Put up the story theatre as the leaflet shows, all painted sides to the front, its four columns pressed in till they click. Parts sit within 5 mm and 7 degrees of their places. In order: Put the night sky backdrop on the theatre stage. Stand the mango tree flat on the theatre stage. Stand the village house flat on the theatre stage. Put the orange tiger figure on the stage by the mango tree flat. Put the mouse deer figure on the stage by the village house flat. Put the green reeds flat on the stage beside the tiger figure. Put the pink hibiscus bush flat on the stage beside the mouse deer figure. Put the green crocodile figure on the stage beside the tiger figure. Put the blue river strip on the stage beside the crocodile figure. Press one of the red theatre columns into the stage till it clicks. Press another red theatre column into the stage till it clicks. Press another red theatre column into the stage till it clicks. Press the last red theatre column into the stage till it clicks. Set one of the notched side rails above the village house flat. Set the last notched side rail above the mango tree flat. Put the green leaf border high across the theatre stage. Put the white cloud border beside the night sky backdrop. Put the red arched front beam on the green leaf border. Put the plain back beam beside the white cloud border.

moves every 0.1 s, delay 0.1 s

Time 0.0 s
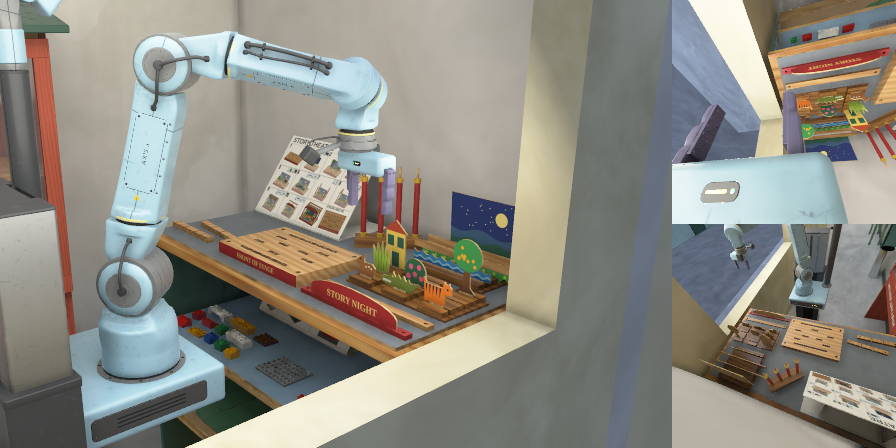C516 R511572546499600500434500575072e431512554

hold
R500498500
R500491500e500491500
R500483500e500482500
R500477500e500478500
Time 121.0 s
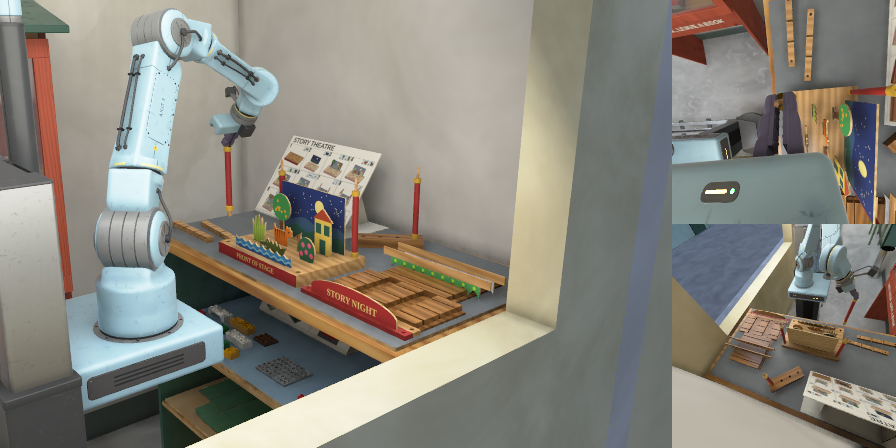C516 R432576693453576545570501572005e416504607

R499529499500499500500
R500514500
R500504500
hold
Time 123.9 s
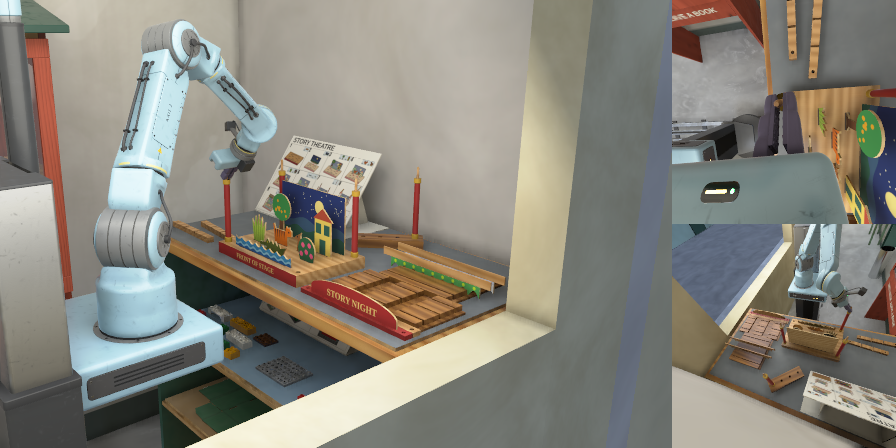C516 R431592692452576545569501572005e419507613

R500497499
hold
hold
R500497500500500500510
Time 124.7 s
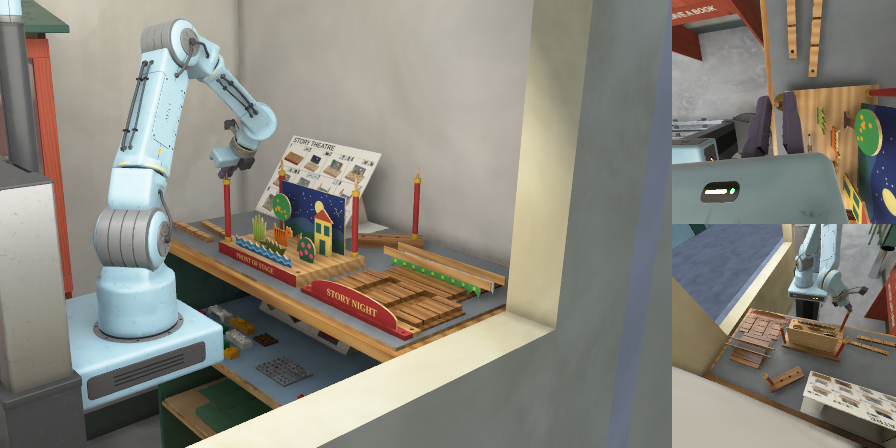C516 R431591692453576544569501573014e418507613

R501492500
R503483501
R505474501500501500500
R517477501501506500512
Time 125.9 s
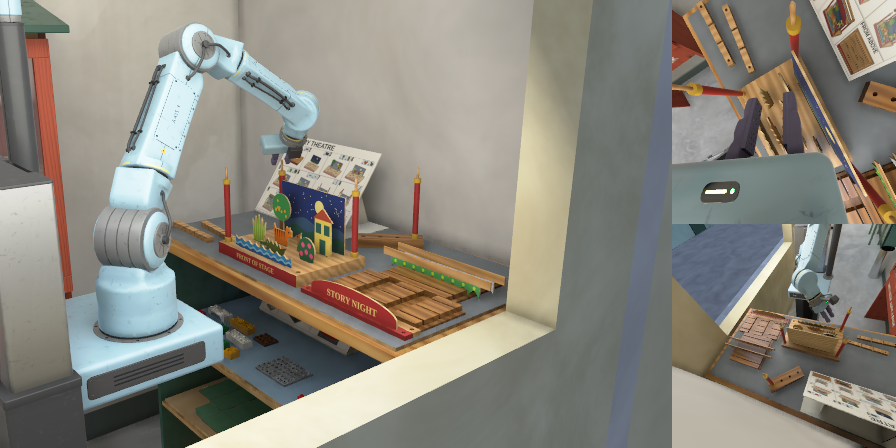C516 R475583696480573565595498531026e429511615

R554502504503518500500
R553502504502517500500
R553502504502517500500e514517515
R554502503503518500500
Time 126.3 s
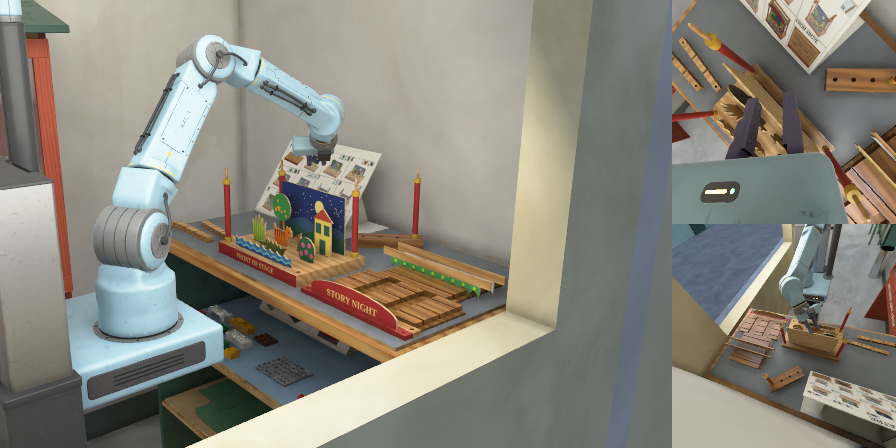C516 R499584698498571571600498505026e436517621

R553503504503518500500
R554502503503518499500
R553502503502517499500
R553502503502517500500
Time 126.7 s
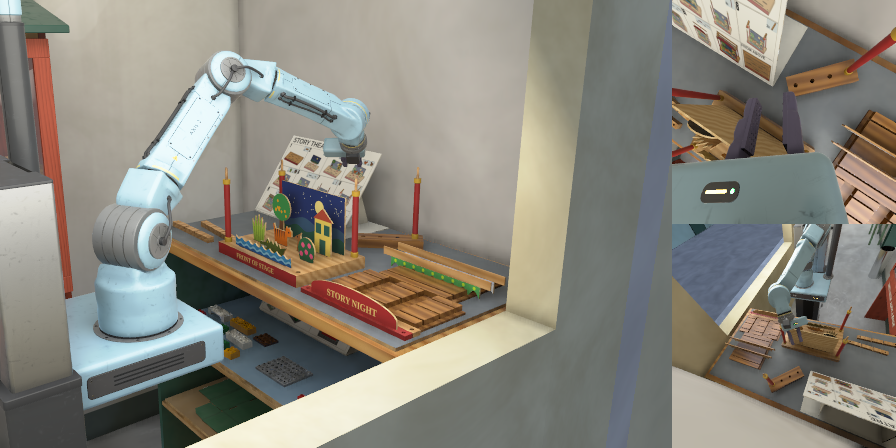C516 R523585699517568571598498478026e445526626

R554502503503518500500
R552502503503517500500
R550502503502516500500
R544502503502515499500
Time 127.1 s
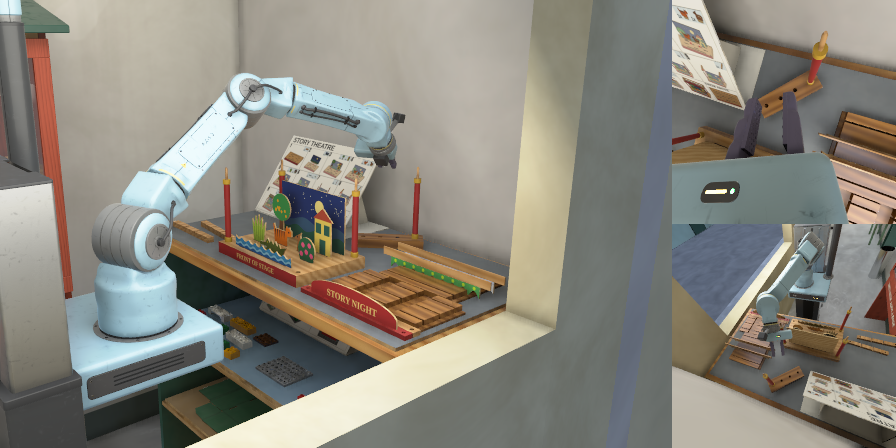C516 R546585700535566567589500454026e456540631

R534502502502512499500
R521500501502507500500
R509500501501503500500
hold
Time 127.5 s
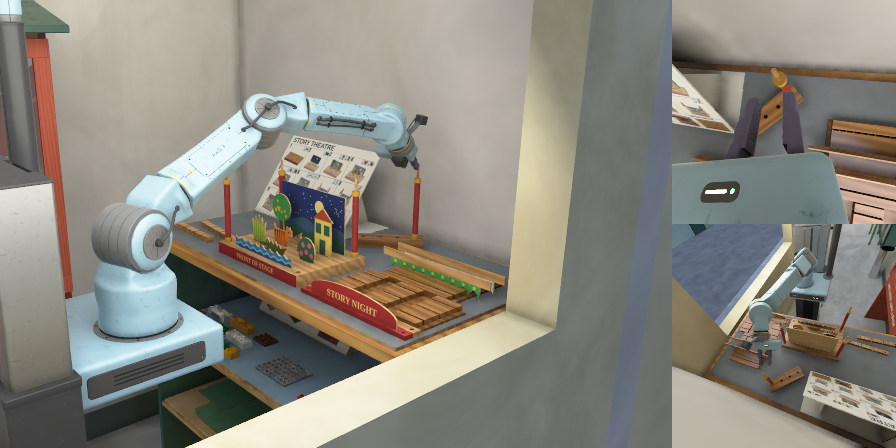C516 R556586701543565563582501443026e462548632

hold
hold
R503506506
R506511512
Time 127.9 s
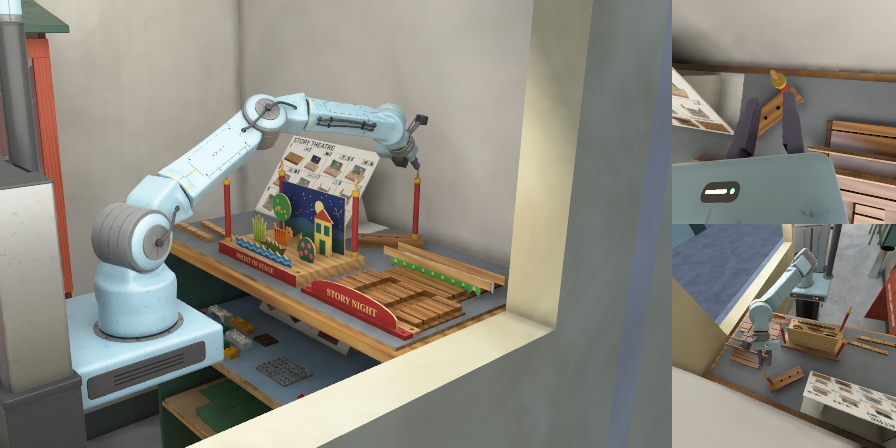C516 R556587702543564563582500443026e462549632

R508514514
R506512514
R504509512
R503507509
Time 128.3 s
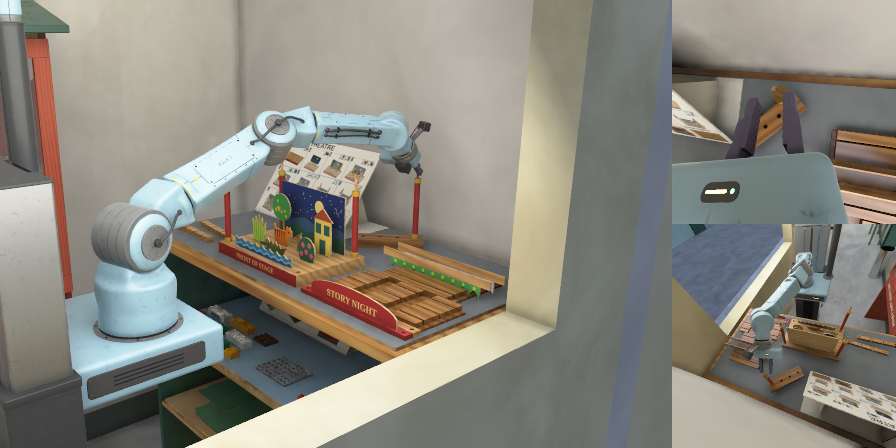C516 R559592708543565563582500443026e468558632

R501504505
hold
hold
R500500500500499500474
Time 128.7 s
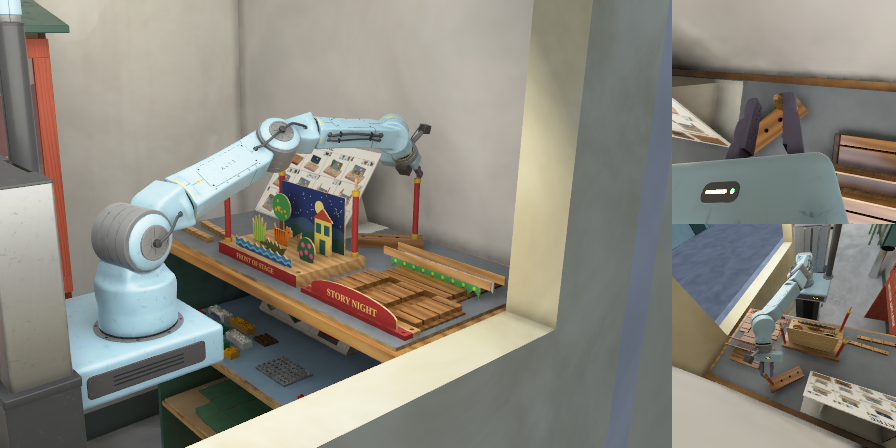C516 R559593709543564563582500443026e469560632

hold
R500500499500500500500
R500500500
hold
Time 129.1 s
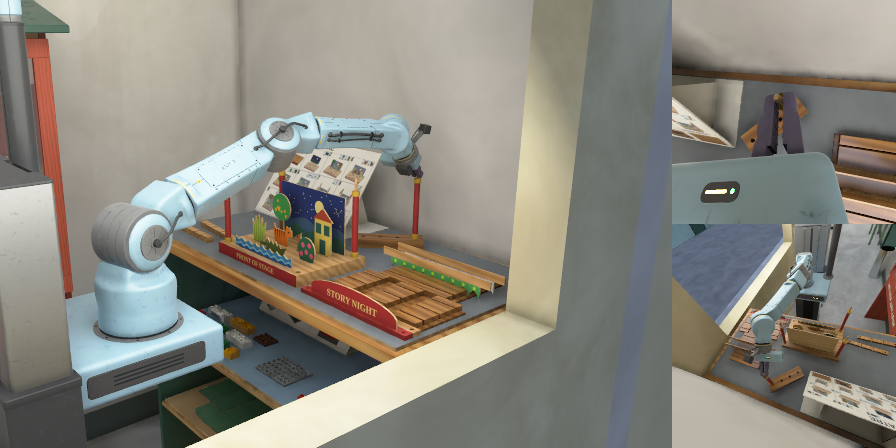C516 R559593709543564563583500444006e469560632

hold
hold
hold
R500496500
R500491500
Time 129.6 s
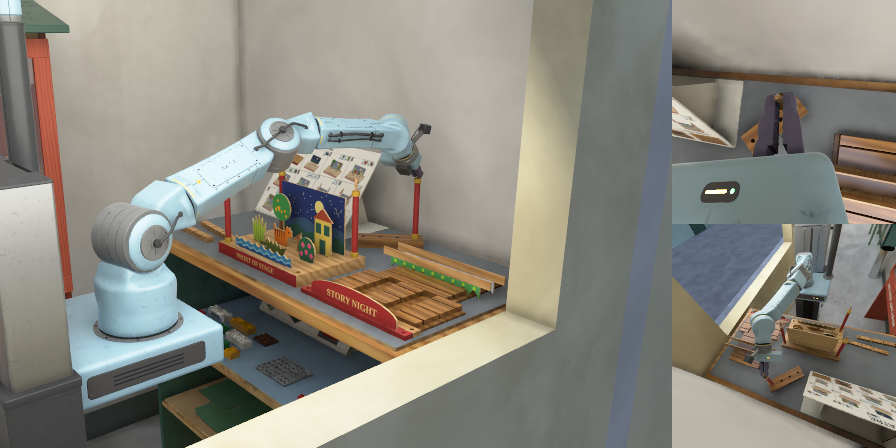C516 R559593709543565563583500444005e469560632

R500488499
R499485499
R495477496
R490468491
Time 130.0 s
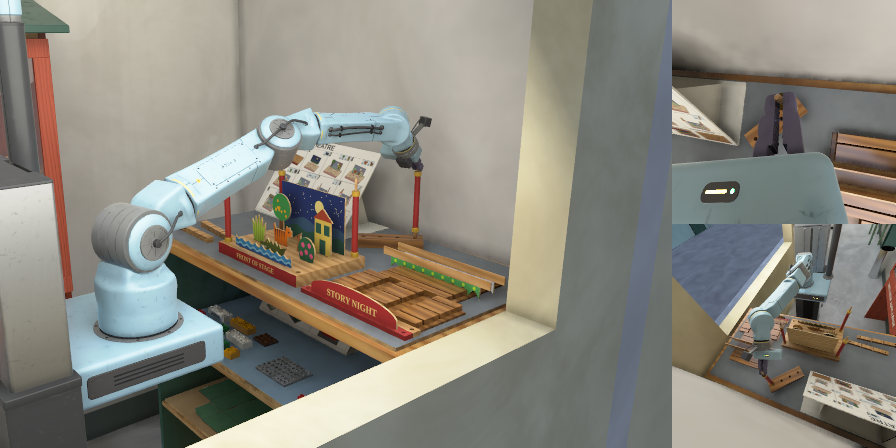C516 R559585708543564563583500444005e468557631

R486460487e480470499
R484455485
R482454483500499500500
R480453481500498500500
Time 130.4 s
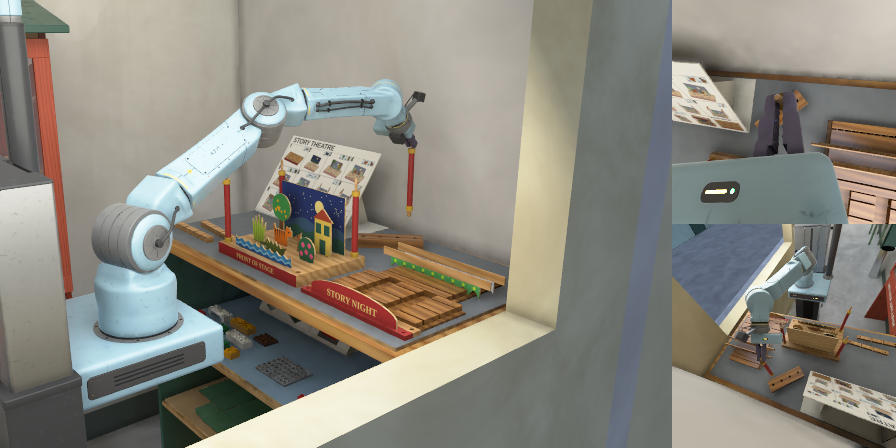C516 R552566702542564564583500444005e459542629

R479456480500498500500
R478457479499497500500
R476459477499496500500
R474462474500495500500
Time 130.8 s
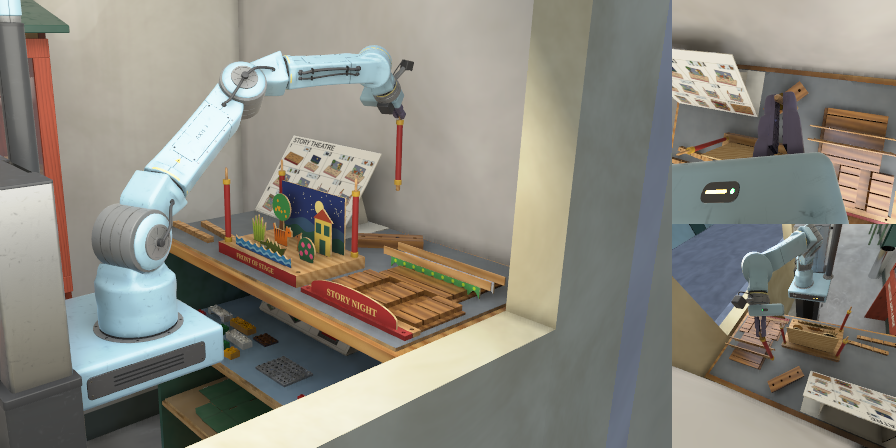C516 R542547692540564566586500448005e449526623

R470466473500494501500e474467479
R468470470500492501500e473468476
R467477468500491500500
R464484465500489500500
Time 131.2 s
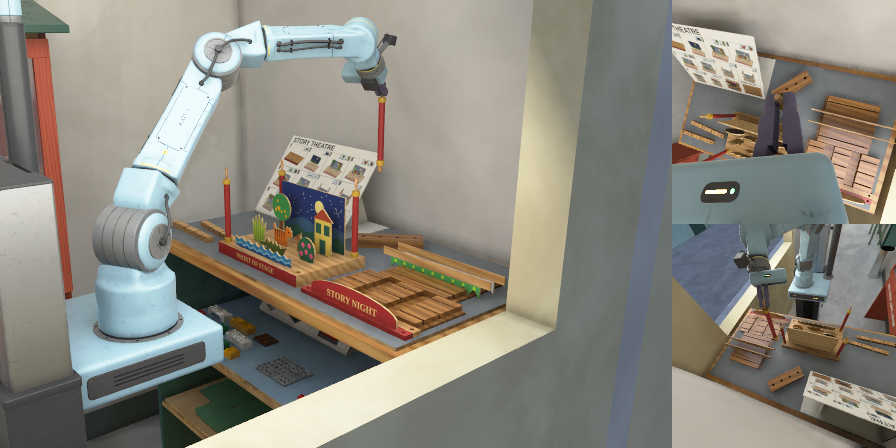C516 R528534679532564570591500459005e437511612

R462493464499487500500
R462501463499486500500
R462509463499486500500
R463515464500485500500
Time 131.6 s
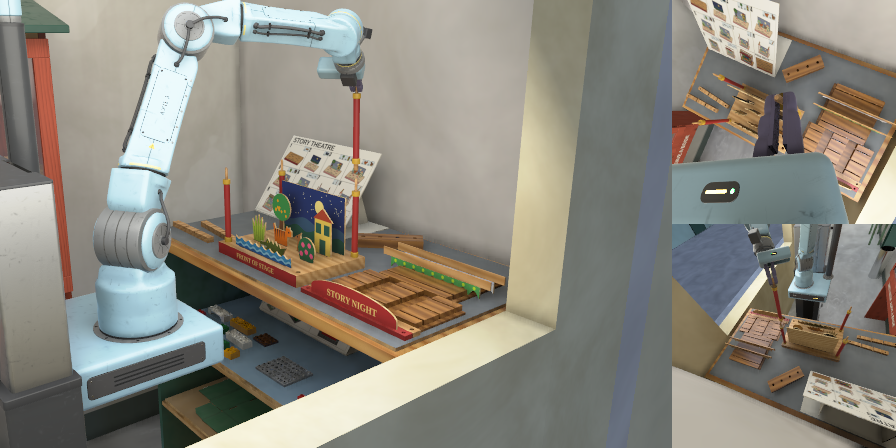C516 R511534663517564575597499478005e427498593

R464520466500485501500
R466524465499485501500
R467528467499486500500
R469533470499487500500
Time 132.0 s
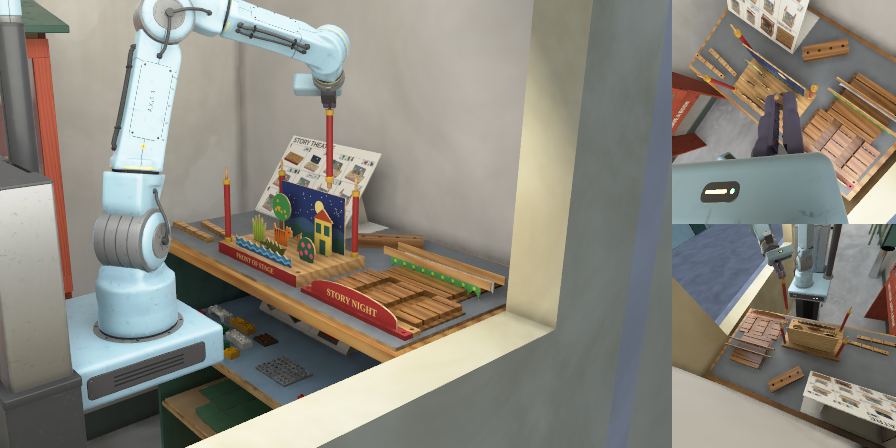C516 R495544648500564577600500500005e422492577

R473538473499489500500
R477542476499490500500
R481547481500492500500
R485549485500494500500
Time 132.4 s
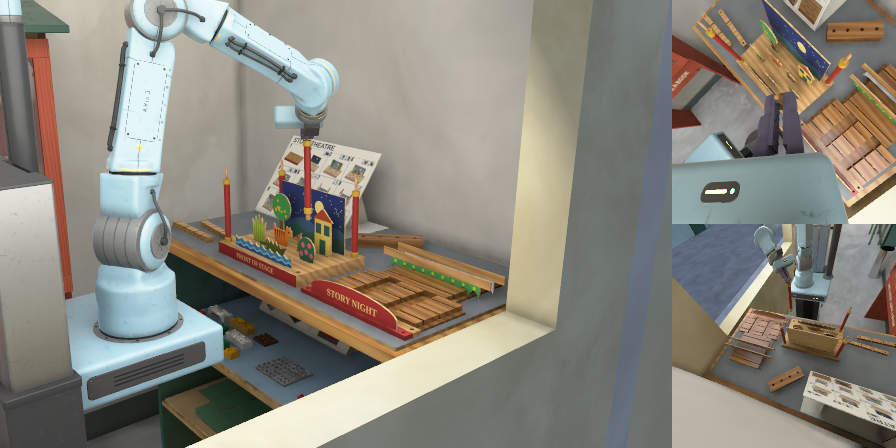C516 R485562637489564576599499515005e422491573

R490549490499495500500e512507525
R493547493e515509531
R497539497500498500500e515509527
R499529497500499500500
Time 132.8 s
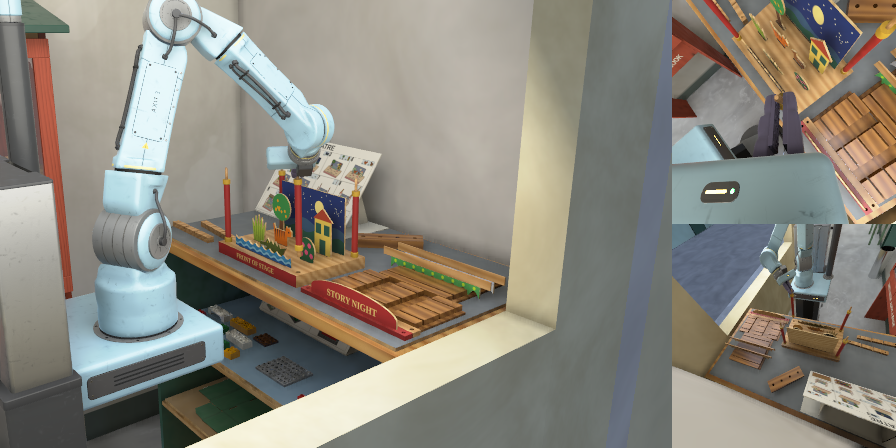C516 R481581634485564575598499520005e429495584

R500515499
R500504500
hold
R500500500
hold
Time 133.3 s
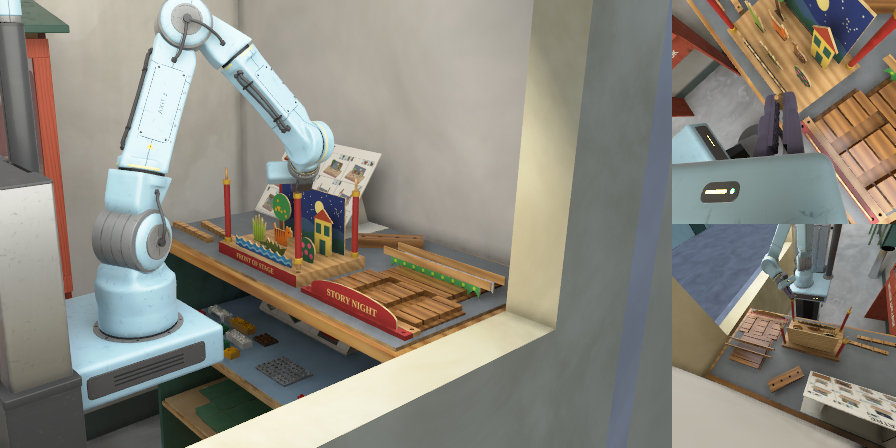C516 R481585634485564575598499520005e430496586

R500502501500500501500
R501503501499500502500
R501504501
R500505500500500500500
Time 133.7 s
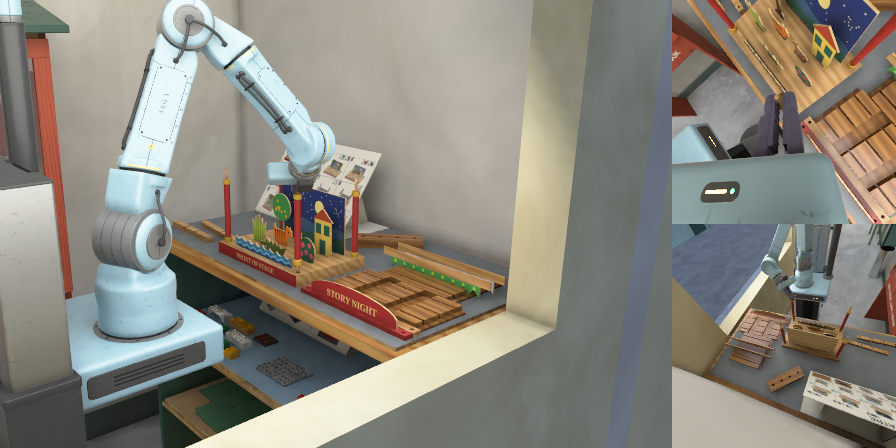C516 R481587634484565575598501520005e431497588

R500506500
R500506500
hold
hold
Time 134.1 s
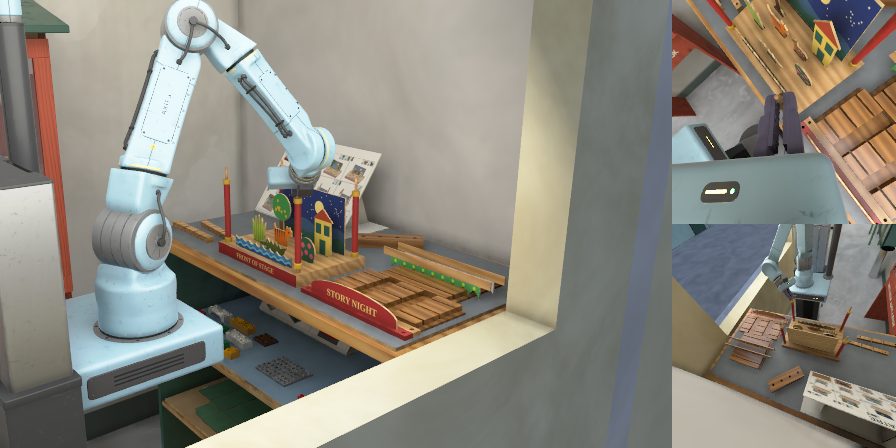C516 R481589634484564575598501520005e433498589

hold
R500505500
R500509500
R500510501
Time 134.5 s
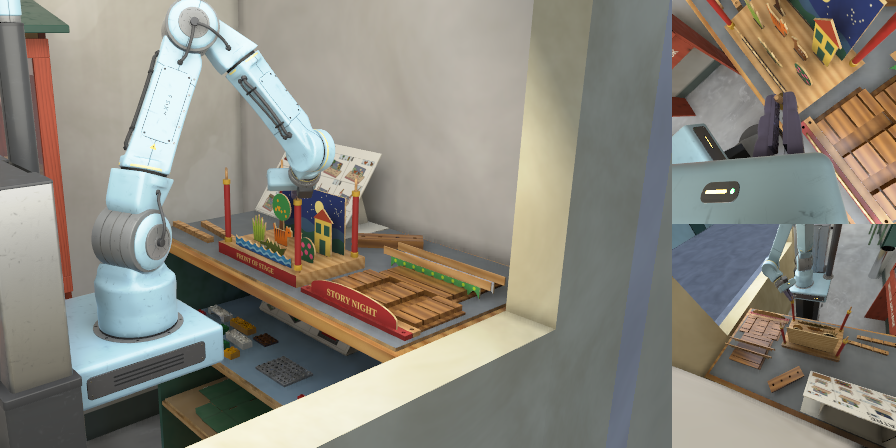C516 R481591634484564575598501520005e434499591

R499510502
R499512503
R499515504
hold
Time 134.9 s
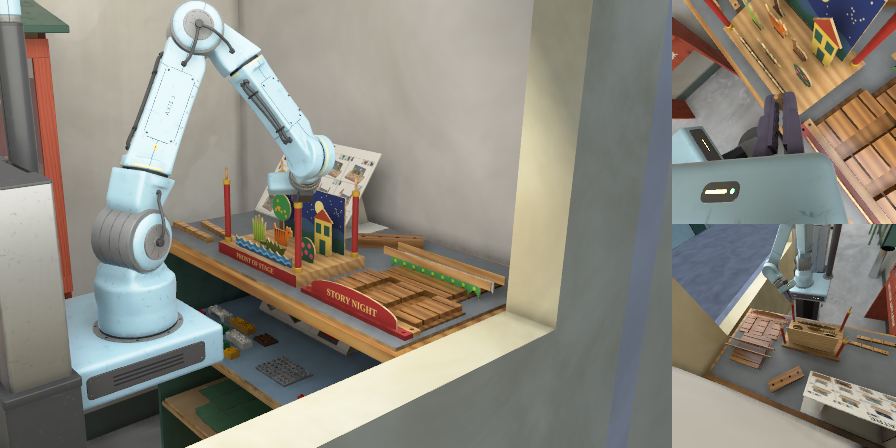C516 R482592634484563576598501519006e435499592

hold
R498507501
R499502500
R499499499
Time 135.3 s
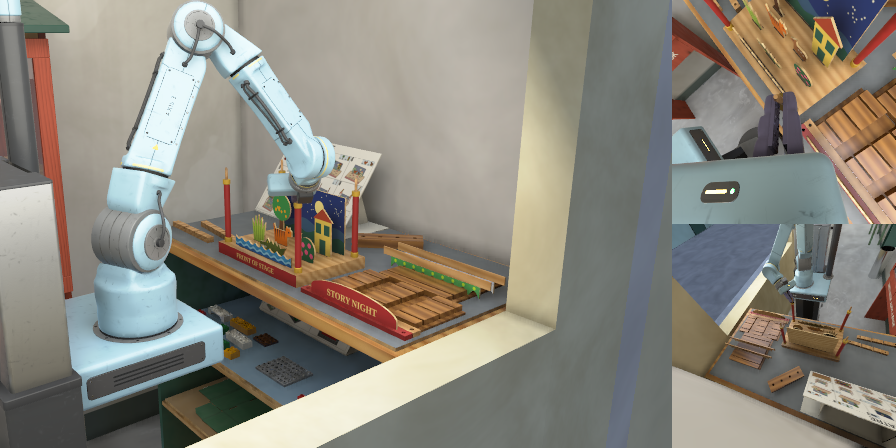C516 R482592634484563576598501520005e435499592

R499496499
hold
hold
hold
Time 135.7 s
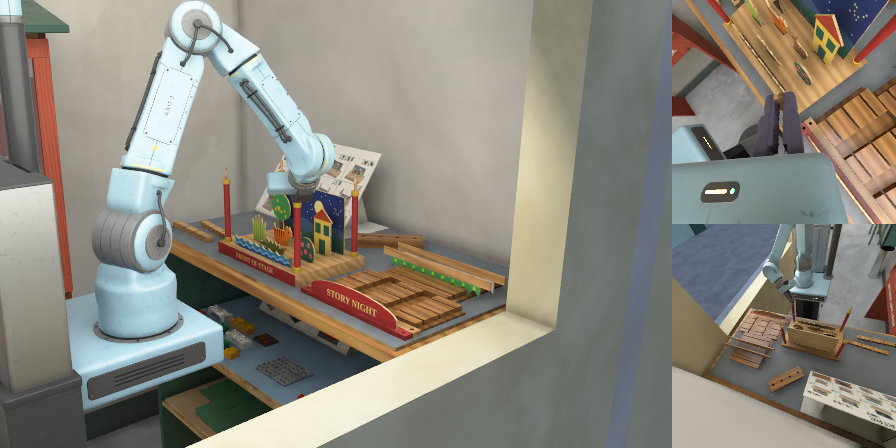C516 R481592634484565575598501520005e434499591

R501497499500500500510
R500497499500500500508
R500498498
hold
R500500500
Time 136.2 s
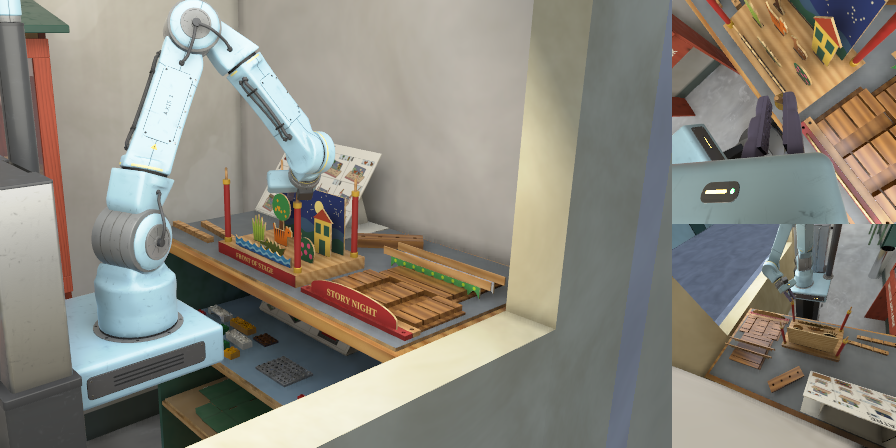C516 R481591634484565575598501520014e434498591

R500495500
R501488500
R501477500
R499467502500500500520
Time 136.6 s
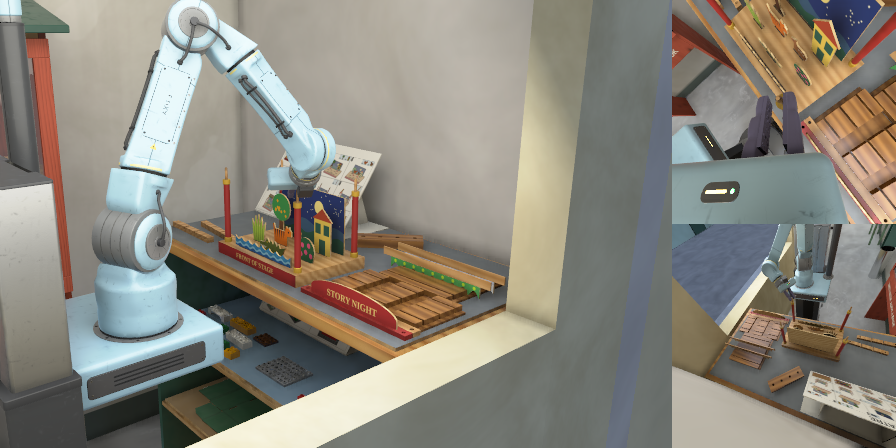C516 R482587634484565575598501520014e431496587

R491462509498499499500
R483463518496498498500
R474477527494496497500
R468493535492495496500
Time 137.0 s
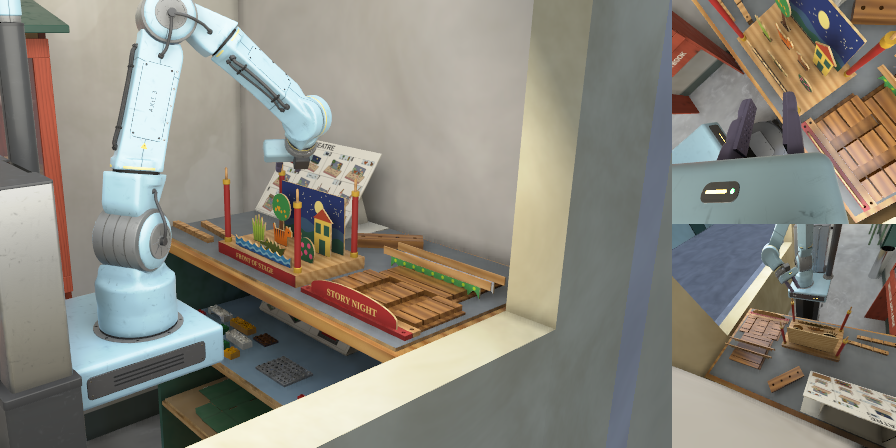C516 R476571639484568571597500522034e421492576

R465504538491495495500
R464507538491495495500
R465508537491495496500e487503518
R465509537491495496500e485505523
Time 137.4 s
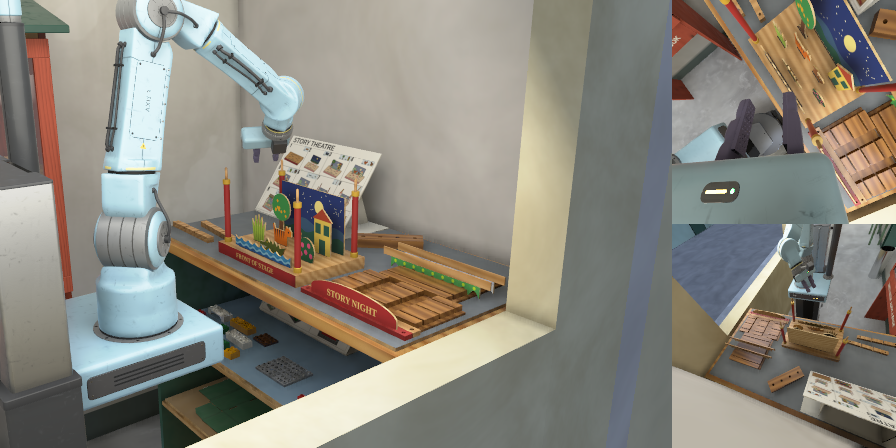C516 R461573656484578560595497530034e416492580

R464509538491494496500
R465508536491495496500
R465508537491495495500
R464508537491494495500
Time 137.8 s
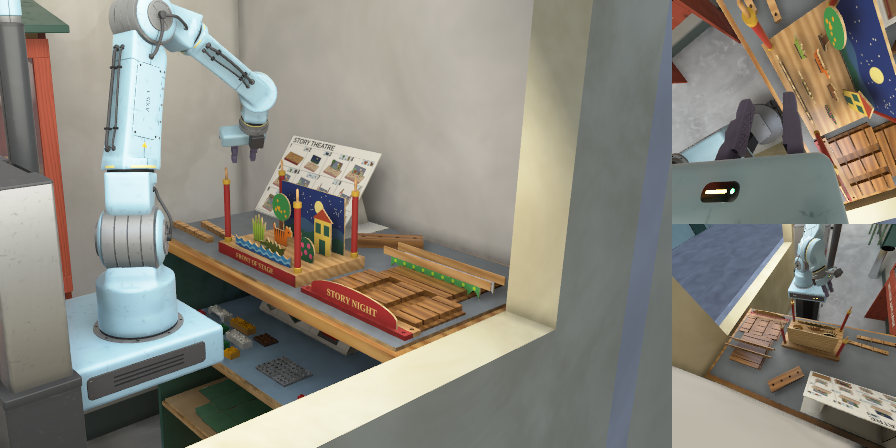C516 R446577672485587547592496538034e409496592

R465509537491494496500
R465509537491495496500
R465508537491495496500
R465508537491495495500
